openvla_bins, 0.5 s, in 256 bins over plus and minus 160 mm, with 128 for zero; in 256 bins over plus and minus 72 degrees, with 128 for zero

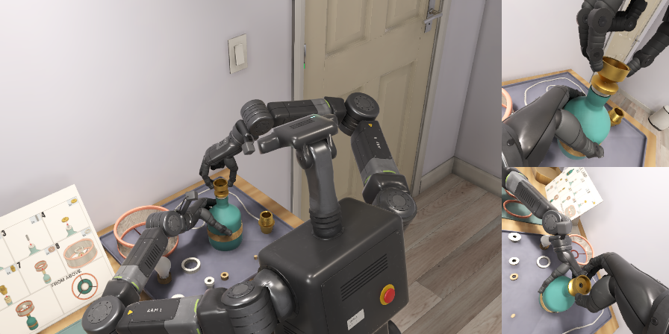R -82 43 1570, 4 81 58, -100 1 5, 33, tips 15 22 124, 24 70 125, 6 70 126, -9 40 60, -21 39 54. L -72 146 1645, 82 36 44, 17 58 -79, 96, tips 16 13 122, 23 -106 124, 5 -97 126, -12 -96 122, -28 -97 106. Base. Camera 1910, -3 -81 -58

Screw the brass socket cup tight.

128 129 129 131 209 186 48 128 128 128 128 128 128 128 128 128 127 129 127 128 129 127 128 128 128 128 128 128 222 128 128 128 128 128 128 128 128 128 128 128 128 128 128 128 128 128 128
